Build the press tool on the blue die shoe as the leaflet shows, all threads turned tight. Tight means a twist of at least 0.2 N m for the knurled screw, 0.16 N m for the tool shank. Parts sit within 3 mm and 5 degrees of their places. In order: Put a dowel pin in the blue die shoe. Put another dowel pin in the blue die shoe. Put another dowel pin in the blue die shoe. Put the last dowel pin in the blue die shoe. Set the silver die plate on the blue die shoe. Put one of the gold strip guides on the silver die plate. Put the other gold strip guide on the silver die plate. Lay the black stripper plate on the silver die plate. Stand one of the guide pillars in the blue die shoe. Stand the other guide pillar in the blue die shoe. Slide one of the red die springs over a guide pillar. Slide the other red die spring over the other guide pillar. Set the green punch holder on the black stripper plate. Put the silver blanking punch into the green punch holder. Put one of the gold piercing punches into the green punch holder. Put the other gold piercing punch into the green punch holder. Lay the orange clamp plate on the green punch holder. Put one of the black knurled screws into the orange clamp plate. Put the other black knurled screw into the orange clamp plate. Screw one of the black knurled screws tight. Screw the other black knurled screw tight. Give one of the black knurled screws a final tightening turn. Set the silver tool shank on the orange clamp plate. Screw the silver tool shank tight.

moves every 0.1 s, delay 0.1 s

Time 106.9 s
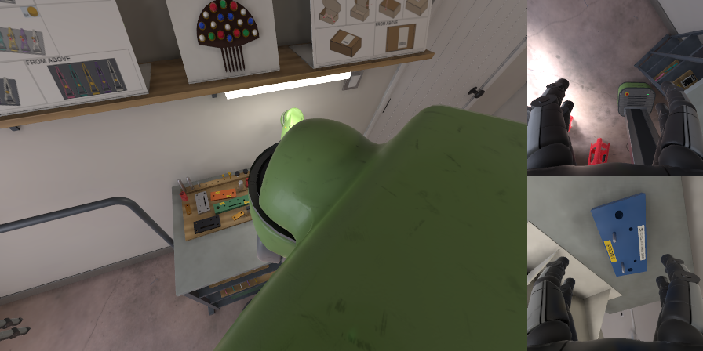C551 R545676413528596493526499596126t518426647i518574646m482573647r482427647e519615340 L341645232499600500548500588126t518574647i518426647m482426647r482574647e412602207 E439551

B531535501
B530533501
B522524501
B511512500
hold
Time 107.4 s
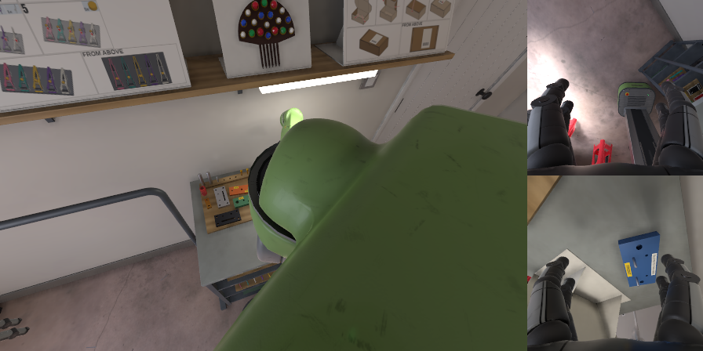C551 R548674414530595494526498596126t518426647i518574646m482573647r482427647e524615342 L343648233501600500548499588126t518574647i518426647m482426647r482574647e417602209 E439551

hold
hold
hold
hold
hold
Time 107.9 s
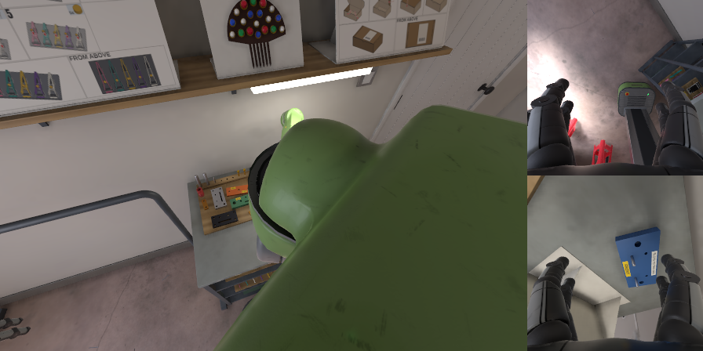C551 R545676413528596493526499596126t518426647i518574646m482573647r482427647e517615339 L341645232499600500548501588126t518574647i518426647m482426647r482574647e410602207 E439551

hold
hold
R506501500500500501500
R504501500 L504497500
R500504499e498504501 L501503499e497504501
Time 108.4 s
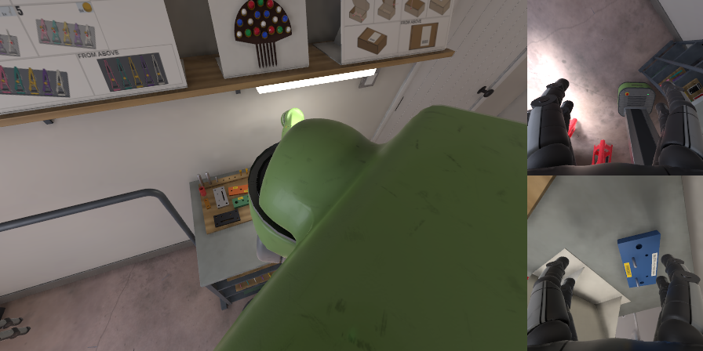C551 R546676413528596493526499596126t518426647i518574646m482573647r482427647e520615340 L342646233500600500548500588126t518574647i518426647m482426647r482574647e413602208 E439551

R497510498e498512501 L498513498e498512501
R497517498e499519500 L497522497e499519500
R499521498e500521501 L499524498e500522500
R501522499e500520501 L501522499e500522501
R502517499e500520501 L502516499e499519501
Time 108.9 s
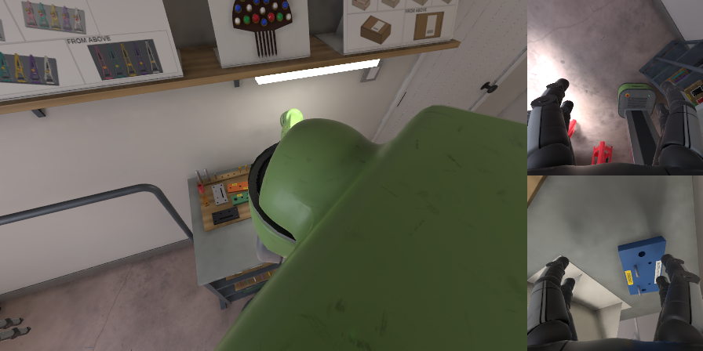C551 R546676413529596493526499597126t518426647i518574646m482573647r482427647e520615340 L342647233500600500548500588126t518574647i518426647m482426647r482574647e413603208 E439551

R502509499e499513501 L502508499e499511501
hold
R500498498
hold
hold
